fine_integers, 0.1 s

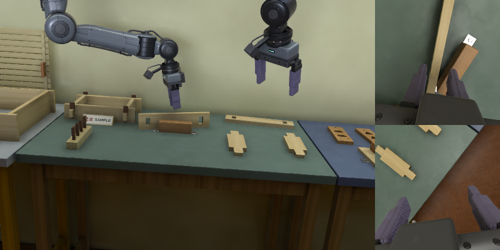R 348 -436 273, 35 11 -93, 2 -99 -11, 94. L 417 31 96, 16 -9 -98, -48 -88 0, 34. Base. Camera -551 -998 484, 67 67 -31, 72 -70 6
34771,-43583,27283,-29820,22,-5358,9400,41682,3114,9573,29864,-7580,2779,3400,0,0,0

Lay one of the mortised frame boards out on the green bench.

34786,-43599,27295,-29820,20,-5357,9400,41877,3175,9425,29828,-7742,2778,3400,-2,-4,0
